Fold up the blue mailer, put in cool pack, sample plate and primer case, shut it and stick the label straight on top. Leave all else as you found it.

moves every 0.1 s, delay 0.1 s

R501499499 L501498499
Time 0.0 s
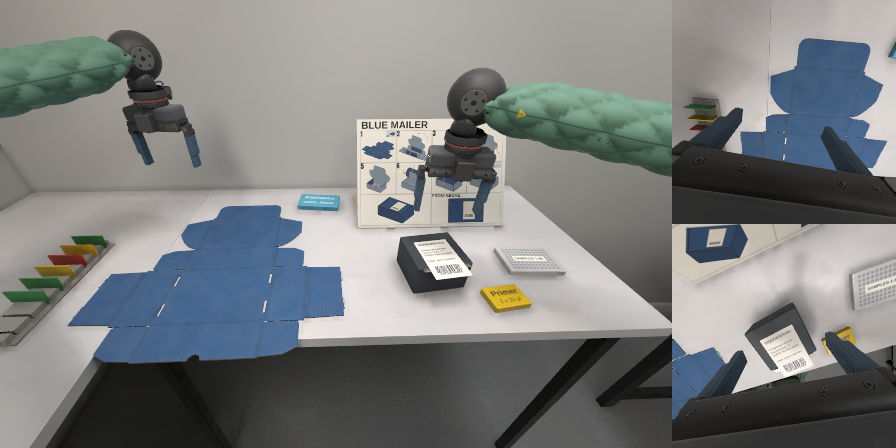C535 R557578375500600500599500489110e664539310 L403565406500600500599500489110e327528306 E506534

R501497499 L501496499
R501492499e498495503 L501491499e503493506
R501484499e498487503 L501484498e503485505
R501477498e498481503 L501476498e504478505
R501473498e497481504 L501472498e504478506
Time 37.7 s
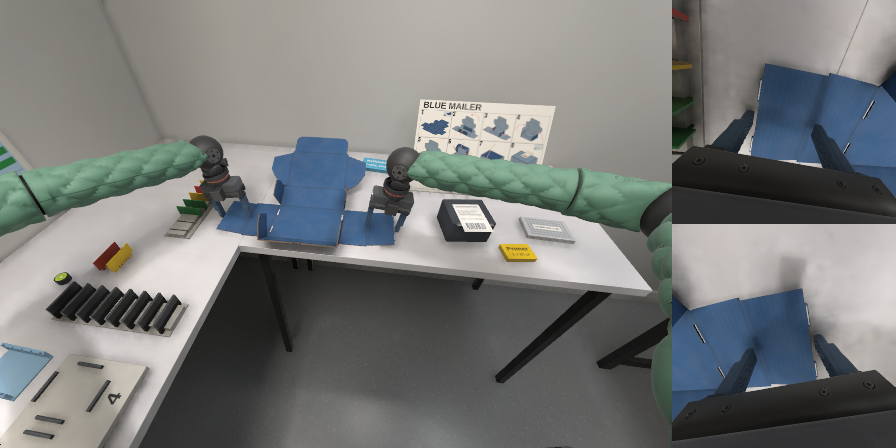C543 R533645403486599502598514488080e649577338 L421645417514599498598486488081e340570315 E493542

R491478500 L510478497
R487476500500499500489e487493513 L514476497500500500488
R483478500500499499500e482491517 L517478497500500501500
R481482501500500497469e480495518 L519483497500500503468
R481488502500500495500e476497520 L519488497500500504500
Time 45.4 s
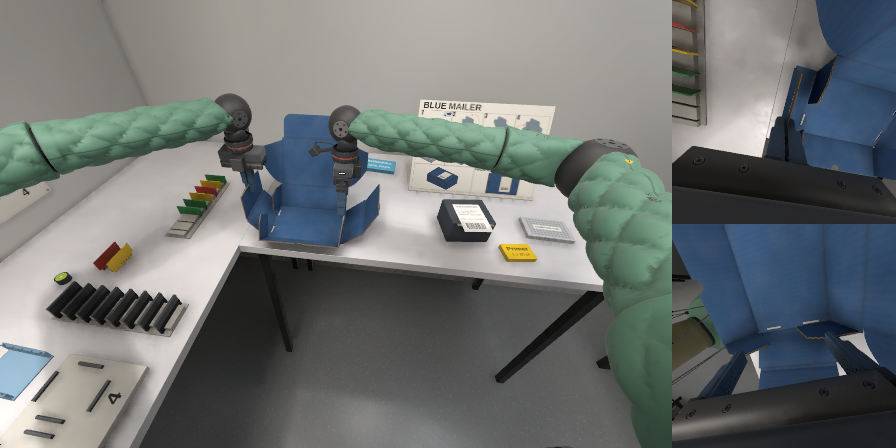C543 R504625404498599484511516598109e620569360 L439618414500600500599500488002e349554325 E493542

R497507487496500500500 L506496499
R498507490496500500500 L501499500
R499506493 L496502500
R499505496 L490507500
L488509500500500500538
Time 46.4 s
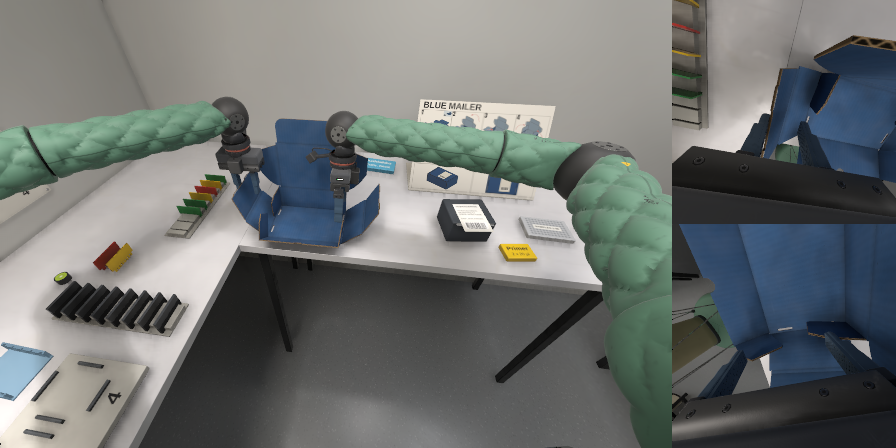C543 R503626400498598481511519598109e620570360 L436620415500600500599500488040e348555324 E493542

L500495499
L500476498500499500500
L501458493500499500460
R501503498 L508464475e497487497
L516488456e492497493
L521508449e492507493
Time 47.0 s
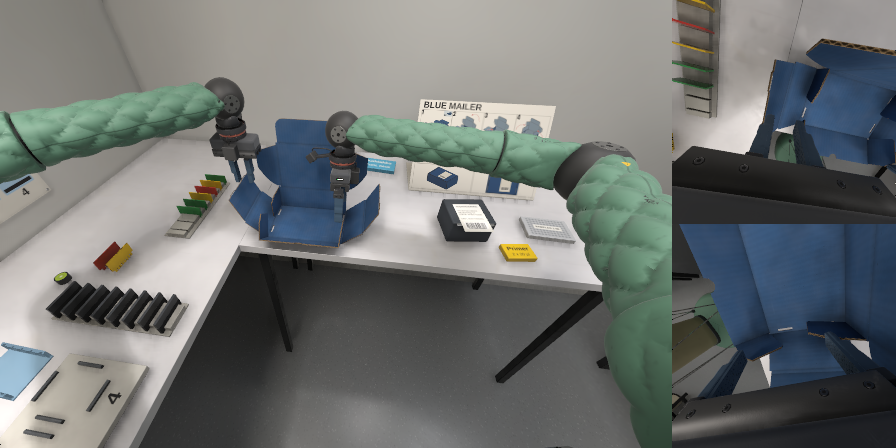C543 R503625400498598481511519598109e620569360 L438608408500600500599500489006e345550321 E493542

L521519454e496510497
L521535462
L519540473
L512533485
L505520494
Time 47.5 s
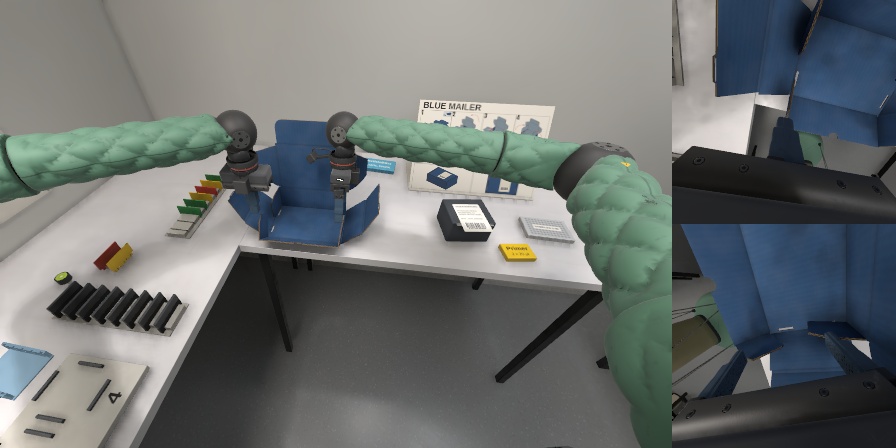C543 R503626400498598481511519598109e620570360 L448623390500600500599500489000e343558319 E493542

L502508501
L502504506
L503504513
L505504520
L505506523e516502515
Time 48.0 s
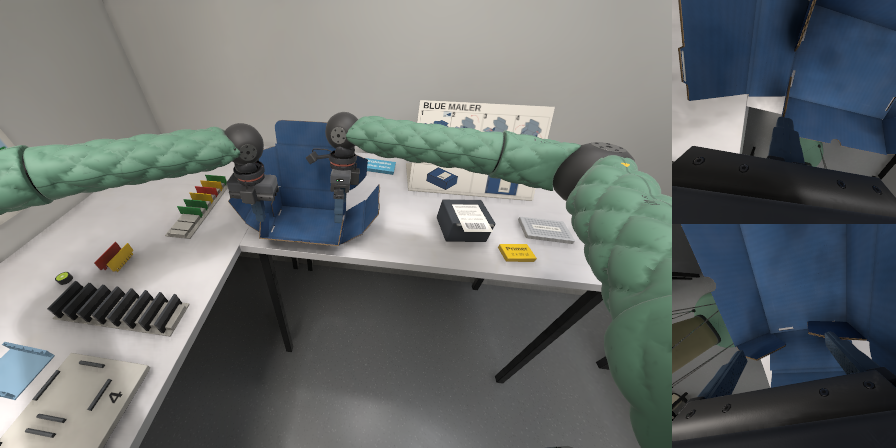C543 R503626401498598481511519598109e620570360 L449626393500600500599500489000e346559323 E493542

L505507523e517505515
L504508521e515506513
L504508519
L503508515
L502508513
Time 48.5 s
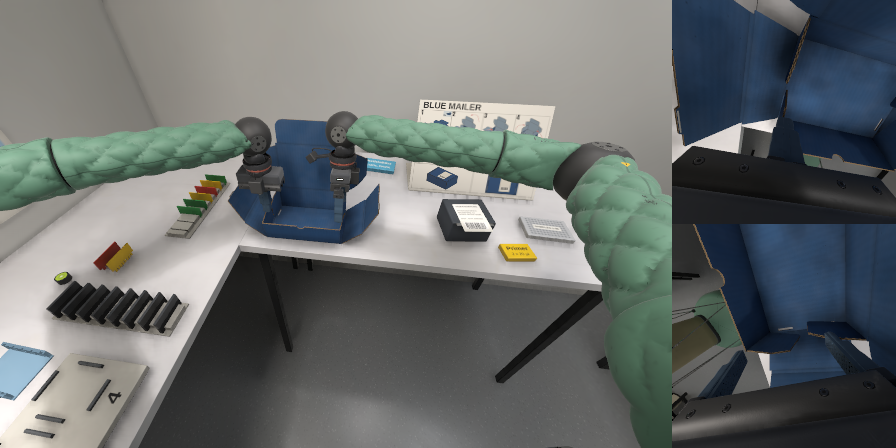C543 R503626400498598481511519598109e620570360 L451627403500600500599500489000e351559327 E493542

L501506509
L500505506
hold
hold
hold
